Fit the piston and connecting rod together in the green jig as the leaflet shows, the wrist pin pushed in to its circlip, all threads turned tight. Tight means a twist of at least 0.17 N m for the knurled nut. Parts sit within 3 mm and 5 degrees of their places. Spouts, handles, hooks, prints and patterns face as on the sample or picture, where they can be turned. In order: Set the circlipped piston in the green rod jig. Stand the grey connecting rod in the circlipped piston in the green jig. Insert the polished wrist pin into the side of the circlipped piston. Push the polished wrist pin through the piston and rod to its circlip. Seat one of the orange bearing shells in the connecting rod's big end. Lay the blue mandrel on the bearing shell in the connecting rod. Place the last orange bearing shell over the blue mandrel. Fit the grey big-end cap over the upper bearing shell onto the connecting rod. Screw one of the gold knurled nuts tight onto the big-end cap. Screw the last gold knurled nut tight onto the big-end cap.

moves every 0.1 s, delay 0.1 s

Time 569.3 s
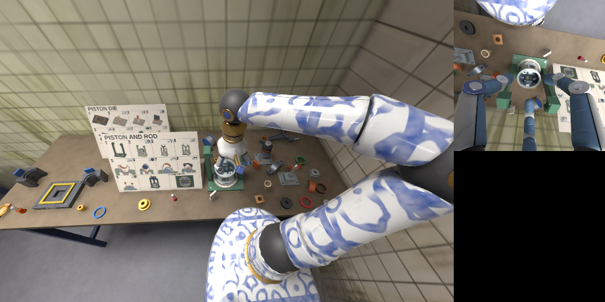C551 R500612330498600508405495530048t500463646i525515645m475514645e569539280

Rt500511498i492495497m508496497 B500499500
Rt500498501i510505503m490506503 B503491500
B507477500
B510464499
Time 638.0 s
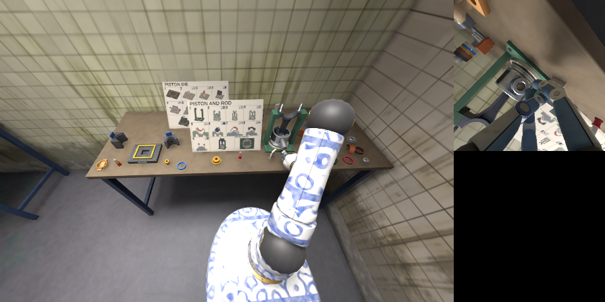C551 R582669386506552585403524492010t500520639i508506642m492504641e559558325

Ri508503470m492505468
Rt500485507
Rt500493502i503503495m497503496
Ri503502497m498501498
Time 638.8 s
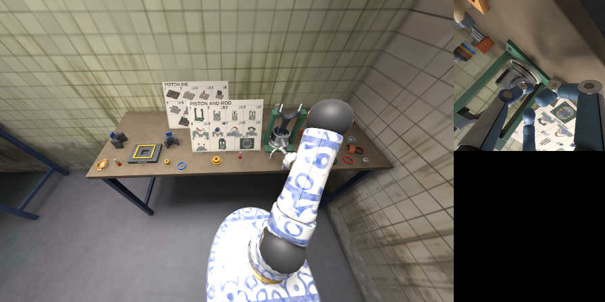C551 R581669389506552585403524492009t500500646i516509608m483509609e558559326

R499501515
R500500509
hold
hold
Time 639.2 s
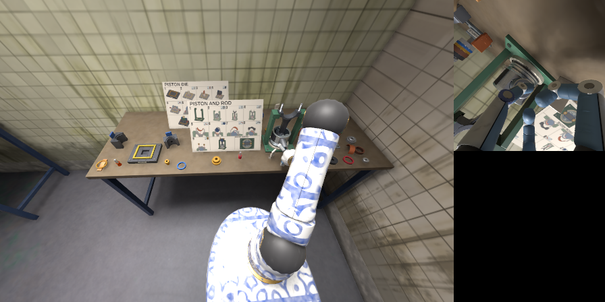C551 R581670393506552585403524492009t500500646i516509608m483509609e557559327

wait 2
R500499502
R500499505
R500500506
R499500507
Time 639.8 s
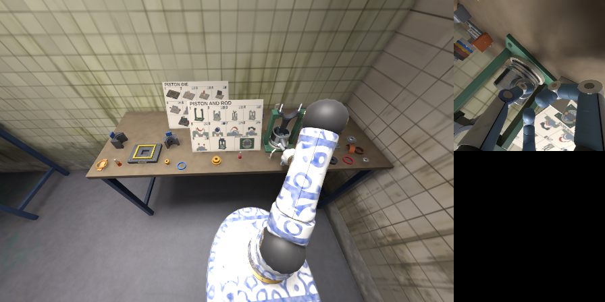C551 R581670394506552585403524492010t500502645i516509608m483509609e557560327

R498500509
R498499510t500497502
R497499512t500496503
R497499513
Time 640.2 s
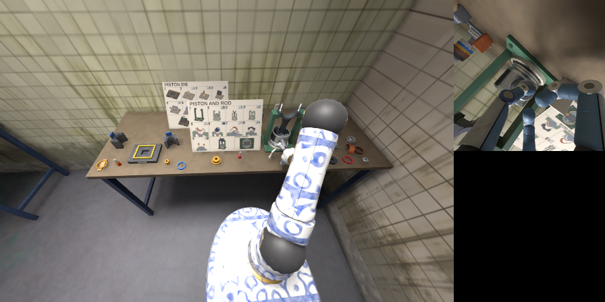C551 R581670396506553585403524492013t500506643i516509608m483509609e556560328

R497500514t500493505
R497500515t500491506
R497500516t500488508
R497499517t500486510
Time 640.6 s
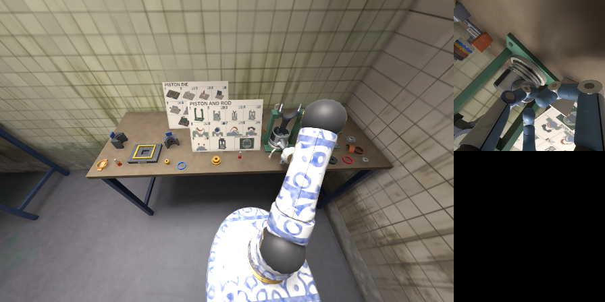C551 R581670397506553584403524492016t500510640i516509608m483509609e556560328

R497499518t500484511
R497499519
R497499520t500481512
R497499520t500478514
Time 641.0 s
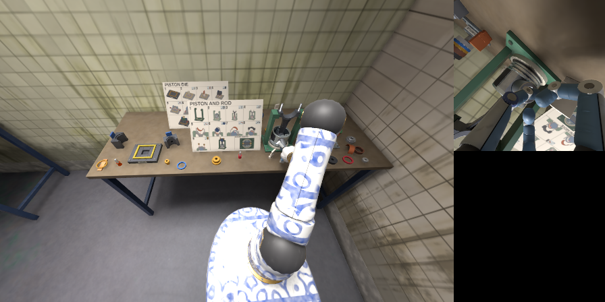C551 R581670399505554584403524491019t500514637i516509608m483509609e556560329

R496499521t500475515
R500502503500500500500t500473516
R500502502t500470517
Rt500471515
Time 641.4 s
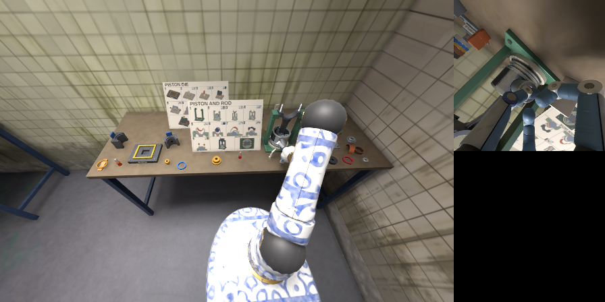C551 R581670398504554584403524489016t500510641i516509608m483509609e557560328

Rt500471514
Rt500469514
Rt500468515
Rt500466515
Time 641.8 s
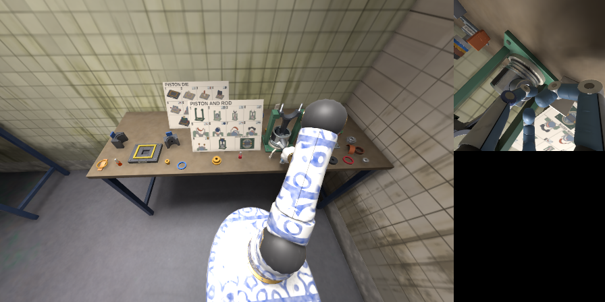C551 R581670397504554584403524490014t500507642i516509608m483509609e557560328

R502501511t500465514
R502501514
R502501517t500466512
R502501518t500465512
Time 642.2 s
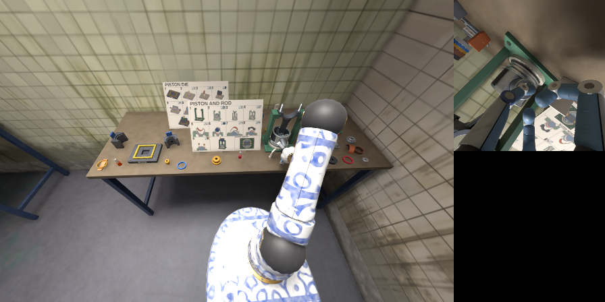C551 R581670398505555584403523490012t500504644i516509608m483509609e556560328

R500502502500500500500t500464513
R501501502t500463513
hold
Rt500472508
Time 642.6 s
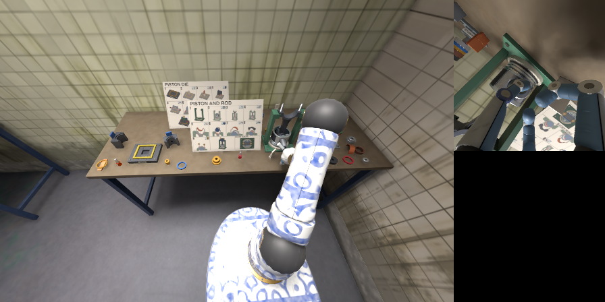C551 R581670396504555583403523490015t500492650i516509608m483509609e557559327

Rt500476507
Rt500478507
Rt500478506
R503499502502500499500t500480506
R503499491t500483505
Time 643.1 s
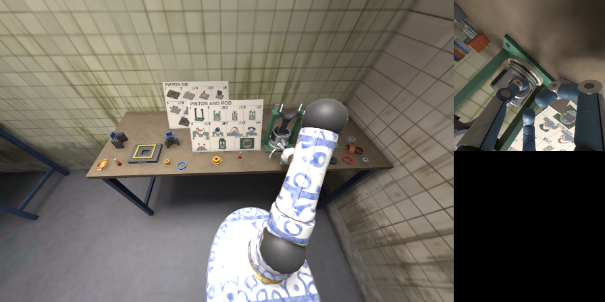C551 R581670395505555583403523490016t500489652i516509608m483509609e557559327

R503500479t500487503
R502500468t500510497
R501499469t500520493
R501500475t500521493
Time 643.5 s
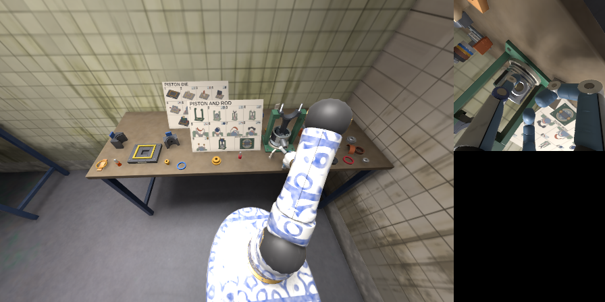C551 R582670385505554584403524490023t500479655i516509608m483509609e559558324

R501500485t500516493
R500500494
hold
hold
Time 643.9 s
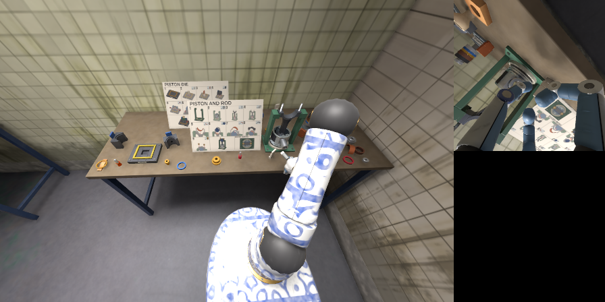C551 R582670380505554584403524490010t500499647i516509608m483509609e560557323

R500499501501503505500
R500499503501506510500
R500499504501508514500
R500498504502510516500
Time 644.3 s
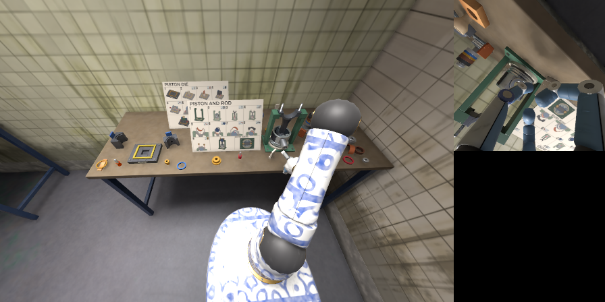C551 R582670380505554584401515496010t500500647i516509608m483509609e561557323

R500498504502510516500
R500498504502510516500
R501498504502509516500
R500498504502509516500
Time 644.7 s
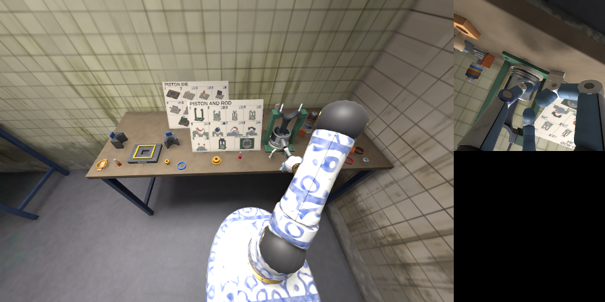C551 R582669382505552585401491511010t500500647i516509608m483509609e564557321

R501498504501510516500
R500498504501510516500
R500498504502509516500
R500498504502509516500
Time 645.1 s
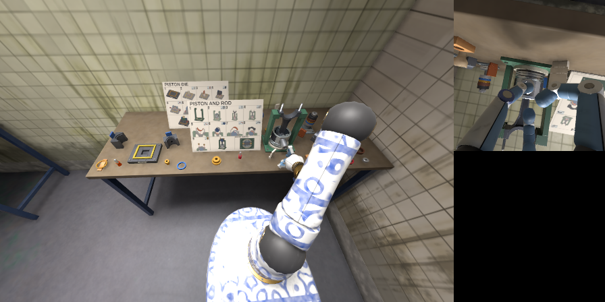C551 R582668384504552585409468524010t500500647i516509608m483509609e566557319

R501499504502510516500
R500498504502510516500
R500498505502509516500
R500498504502509516500
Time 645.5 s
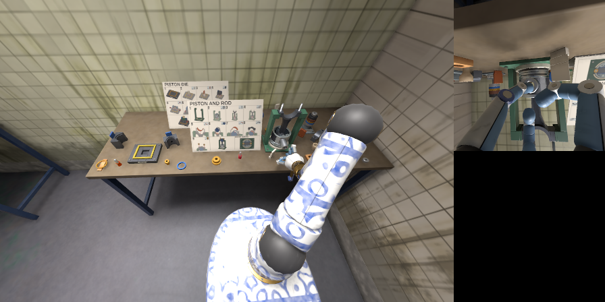C551 R582667386504550586423446535010t500500647i516509608m483509609e569557317

R500499504501510516500
R500498504501510516500
R500498504502509516500
R501498504502509516500
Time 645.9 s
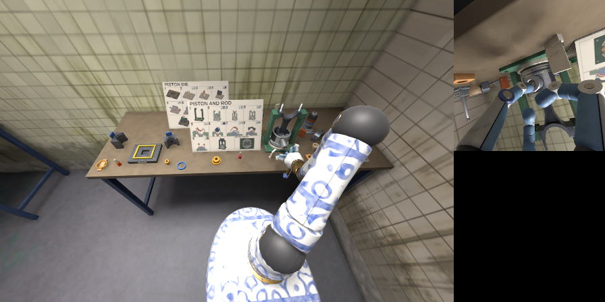C551 R582667388505550587444430543010t500500647i516509608m483509609e572557316

R501498504502510516500
R500498505502509515500
R499499507501507513500
R500499510501506510500
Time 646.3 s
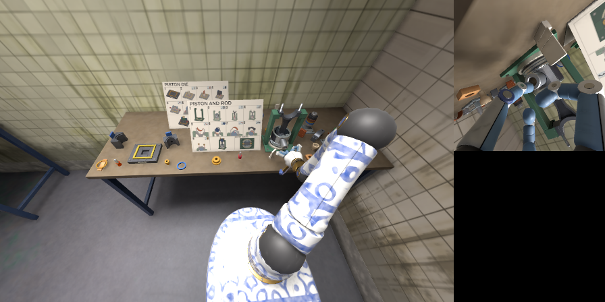C551 R583666390505548587467418547010t500500647i516509608m483509609e574557314

R500499513
R500499515500501502500
R499500512
R499500508
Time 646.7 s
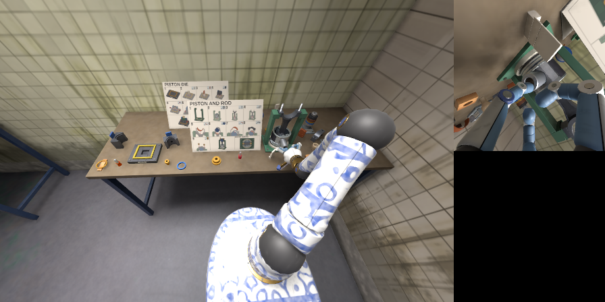C551 R582666395505548587476416548009t500500647i516509608m483509609e573558316

R499500505
R499500507
R499500509
R499500512
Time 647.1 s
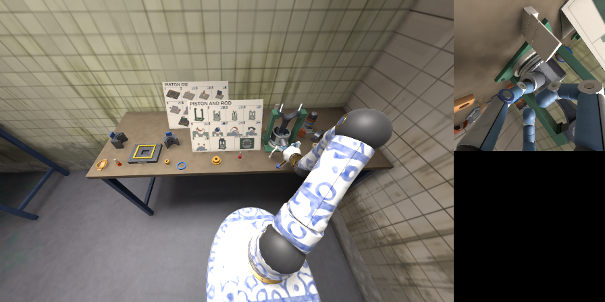C551 R582666397505549587476416549009t500500646i516509608m483509609e573559317

R498500514t500501501
R498501515
R498501517
R498501518
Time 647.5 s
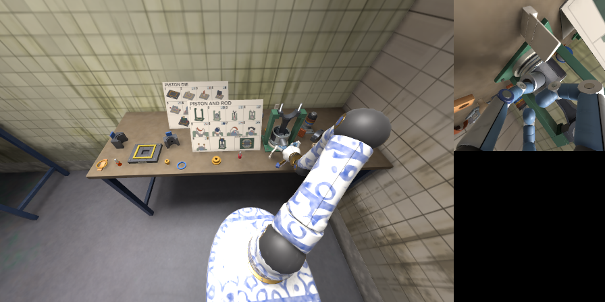C551 R582666398505549587476416549009t500500646i516509608m483509609e573559318

R498501517
hold
R499501513t500499502
Rt500498502
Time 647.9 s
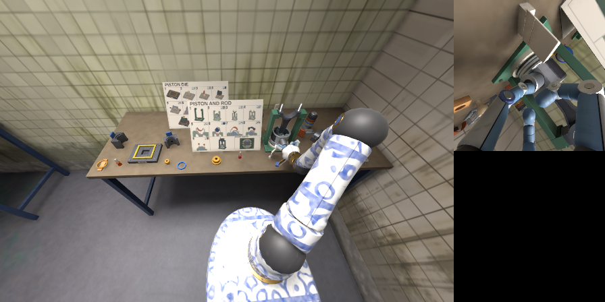C551 R582666399505549587476416549011t500502646i516509608m483509609e572559318

hold
R499501515t500497503
R498501517
R498501518t500496503
R498501519
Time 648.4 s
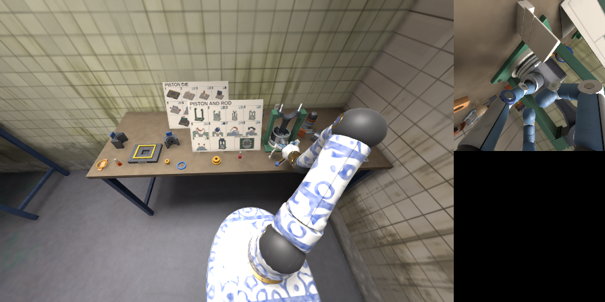C551 R582666401505549587476416549011t500502646i516509608m483509609e572559319

R498501519
R498501518t500495503
R498501518e502506505
R498502519e502506505
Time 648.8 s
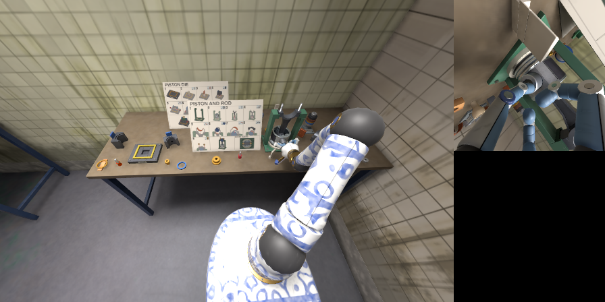C551 R582666403505549587476416549010t500501646i516509608m483509609e572560320

R498502519
R498502519501499499500t500495503
R498502519
R498502519t500495504
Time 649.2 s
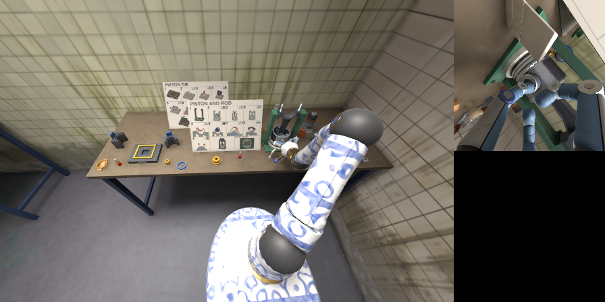C551 R581666406506549587475416549010t500500646i516509608m483509609e572561321

R497502519
R497502519
R498502519
R498502520t500494504
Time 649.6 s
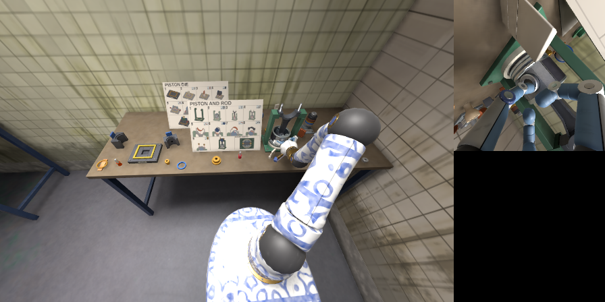C551 R581665408506549587475416549010t500501646i516509608m483509609e572561322

R498502521
R498502521
R498502521
R498502521
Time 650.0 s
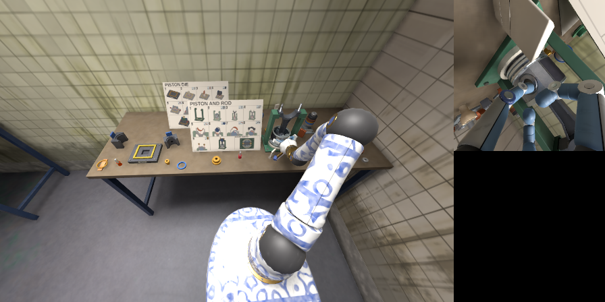C551 R581665410505549587475416549010t500501647i516509608m483509609e571562322

R498502521t500494503
R498503521
R498503521
R498503521t500494504
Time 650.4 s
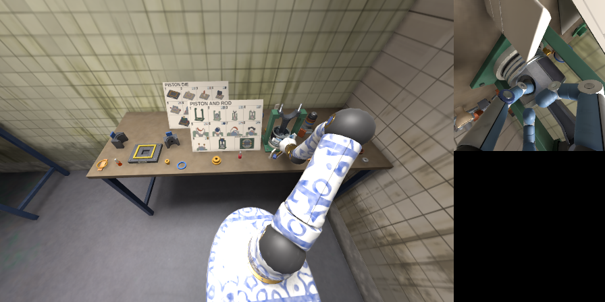C551 R581666413505549587476416549010t500500646i516509608m483509609e571563323

R498502522
R500503504500500500500
R500502503
R500504504
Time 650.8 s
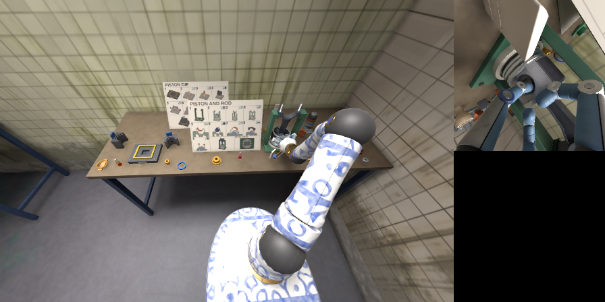C551 R581666411506550587476417550011t500497648i516509608m483509609e571562321

hold
hold
Rt500499501
R499501504501499500500
R499501496502499500500t500500501
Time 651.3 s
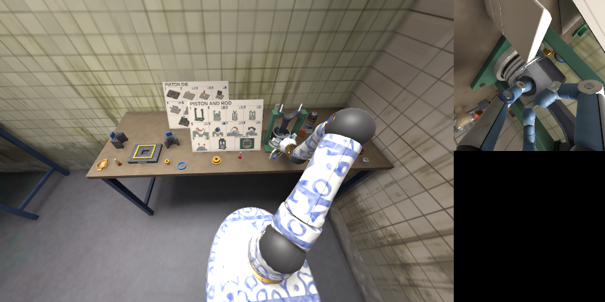C551 R581666411506549587476416549012t500496649i516509608m483509609e571562322

R499501486t500500501
R501500477t500503498
R501497472t500504497
R501491473
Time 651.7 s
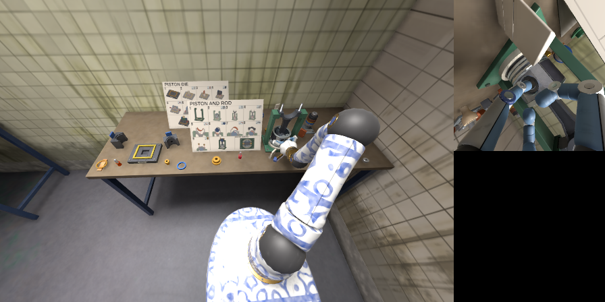C551 R581666404505548588475416548011t500498649i516509608m483509609e572560319

R501485474
R502472475
R501459477
R501452478
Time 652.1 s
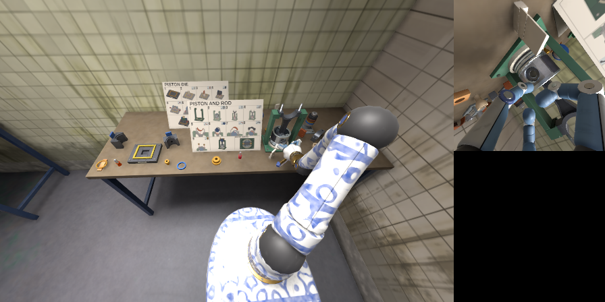C551 R581657393505548588475416548009t500500647i516509608m483509609e568549307

R501450478
R501453481
R500459483
R500468487
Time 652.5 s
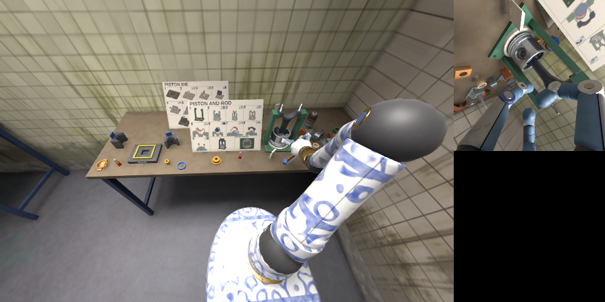C551 R582637385505548587475416548009t500500647i516509608m483509609e557537290

R501477491
R501487496
R500495499
hold
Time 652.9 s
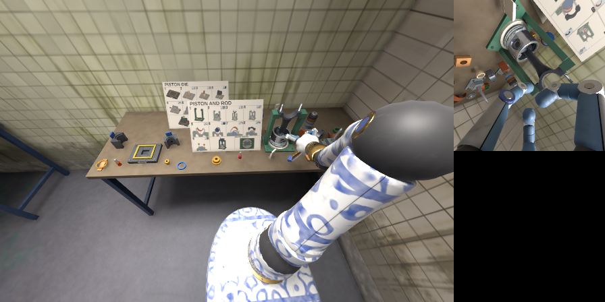C551 R582629381505548587475416548009t500500647i516509608m483509609e552534285

hold
Rt500498501i501500503m500501502
Rt500481505i506504517m495504516
Rt500453508i525514536m476514535
Rt500432502i545526536m455526536
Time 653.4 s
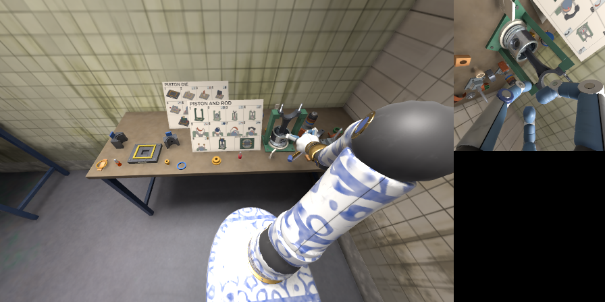C551 R582629381505548587475416548031t500481653i522513626m478513626e552534285

Rt500439495i548528521m452528521
Rt500461491
Ri515509498m485509498
hold
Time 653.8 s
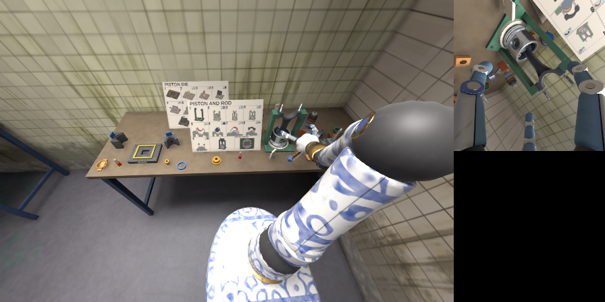C551 R582629381505548587475416548142t500420647i569540647m431540647e552534285

Rt500498499
R504500500499500500500t500505500i497498500m504498500
R513499500497499499500t500511500i492495500m509494500
R523498500494498498500t500513500i490494500m510494500
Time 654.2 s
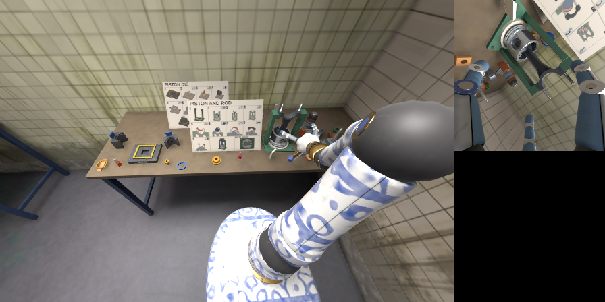C551 R584628381505550587474417549137t500424647i567539647m434538647e552534285

R529498500492497498500t500510500i491495500m509494500
R530499499492497498500t500506500i491495500m509495500
R526499499494497498500t500504500i491495500m509495500
R518499499496498498500t500504500i491495500m509495500
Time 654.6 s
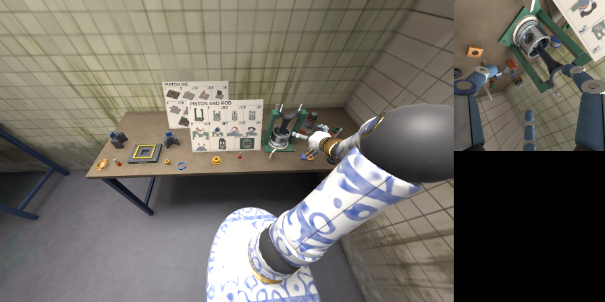C551 R596628381503558581469423556112t500435647i555532647m445531647e556535285

R508499500t500506500i491495500m509495500
Rt500507500i491495500m510495500
Rt500508500i491495500m510494500
Rt500508500i491494500m510494500
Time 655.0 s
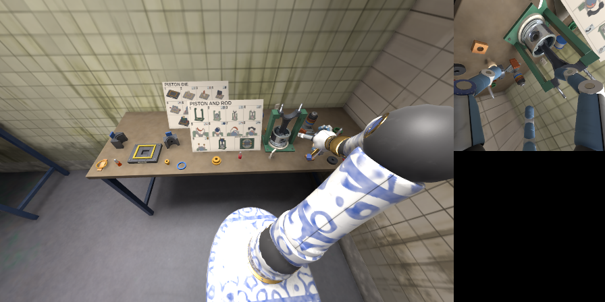C551 R598628381503560580468424557091t500442647i545526647m456526647e557536285

Rt500508500i490494500m510494500
Rt500508500i490494500m510494500
Rt500508500i489494500m511494500
Rt500511500i489494500m511494500
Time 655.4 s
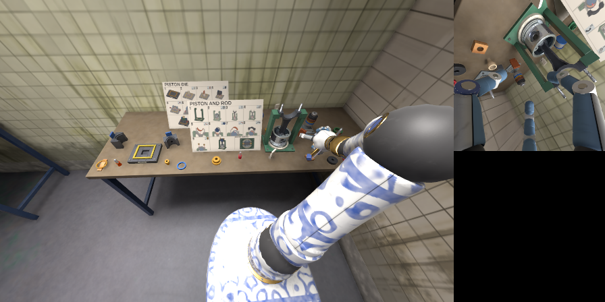C551 R598628381503560580468424557067t500452647i534519647m468519647e557536285

Rt500512500i488493500m511493500 B502497500
Rt500512499i489494499m510494499 B507490500
Rt500513499i494497499m505497499 B515481500
Rt500513500i495497500m504498500 B522472500
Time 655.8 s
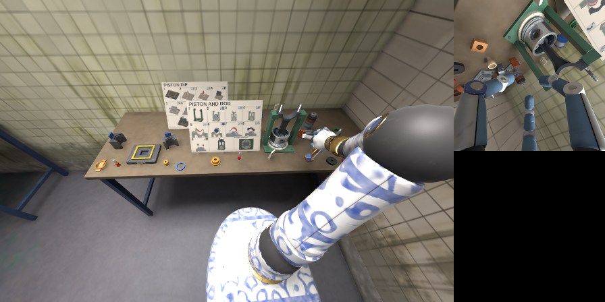C551 R598628381503559580468424557039t500467646i521512647m479512647e557536286

Rt500511500m502499500 B527465500
Rt500502499i493496498m507496498 B532458500
Rt500499500i499499500m501500500 B536453500
Rt500503499i496498498m504498498 B540449501
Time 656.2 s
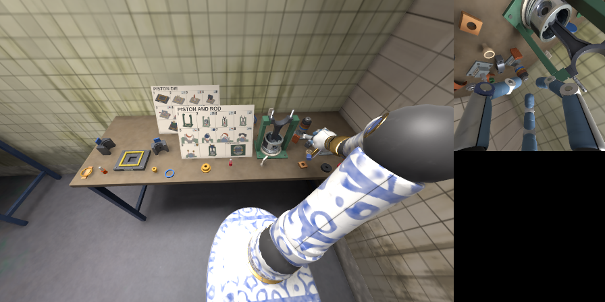C551 R598628381503560580468424557027t500474646i517510646m483510646e557536286

Rt500512496i489494494m511494494 B541447501
Rt500519492i480489488m519489488 B542446500
Rt500499501i505503502m495503502 B540447500
Rt500493504m489506506 B538450500
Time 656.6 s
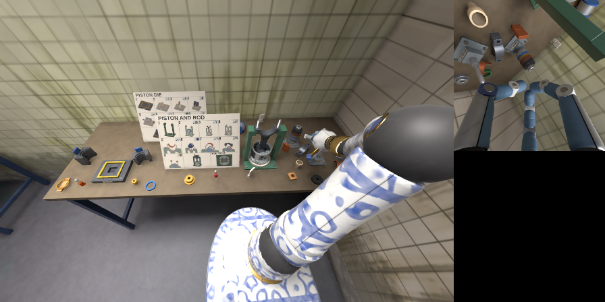C551 R598628381503560580468424557002t500488641i507503641m493503640e557536285

B535454500
B531460500
B526467501
B519475501
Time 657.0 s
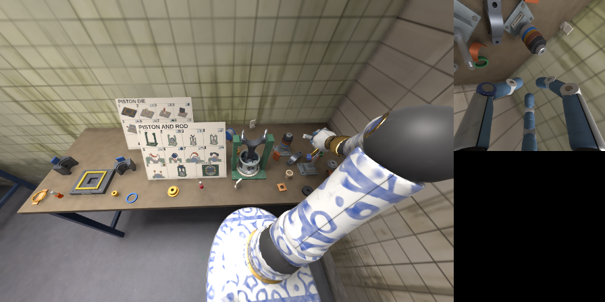C551 R598628381503560580468424557027t500479646i519511647m482510647e557536285

B512484500
B505493500
hold
hold
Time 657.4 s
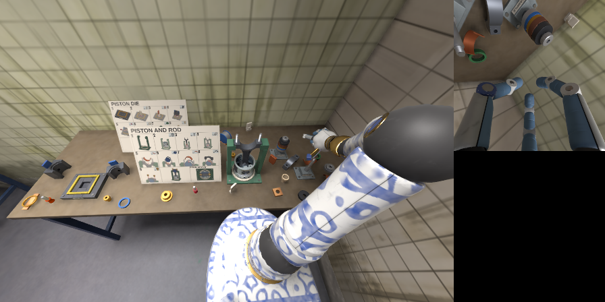C551 R598628381503560580468424557027t500478646i519511647m481511647e557536285

hold
hold
hold
R511501500497499499500
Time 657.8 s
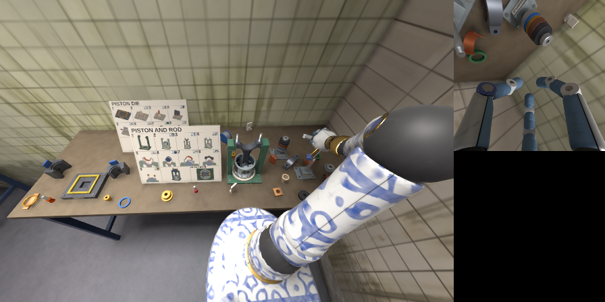C551 R598628381503560580468424557027t500478646i519511647m481511647e557536285

R524503500493497498500
R536510499490495497500
R541517499487493497500
R541529499485492496500
